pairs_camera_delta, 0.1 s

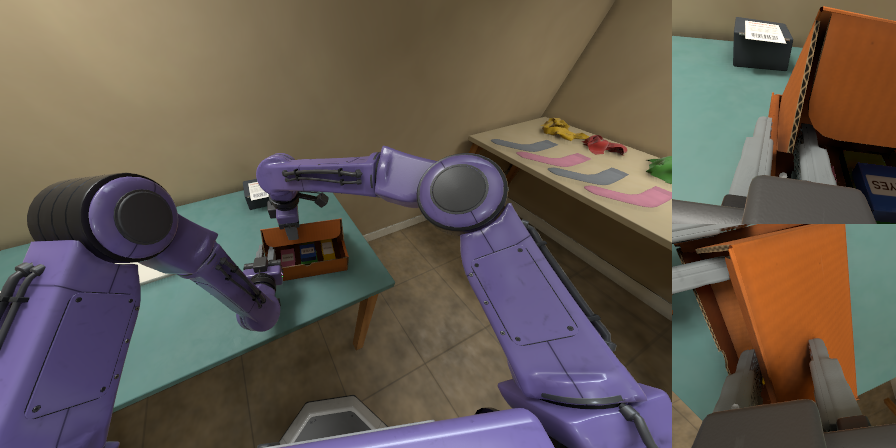R -123 14 638, -3 56 83, -16 -82 55, 39. L -207 77 670, -16 -57 80, 99 -11 12, 20. Base. Camera 637, 0 -69 -72

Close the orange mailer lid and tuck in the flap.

R: position x=+0 y=+0 z=+0 rotation rx=+0.0 ry=+0.1 rz=+0.2 grip=-2 | L: position x=+4 y=+13 z=-18 rotation rx=+0.1 ry=+0.0 rz=+0.1 | base forward=+0 left=+0 turn_left=+0.0
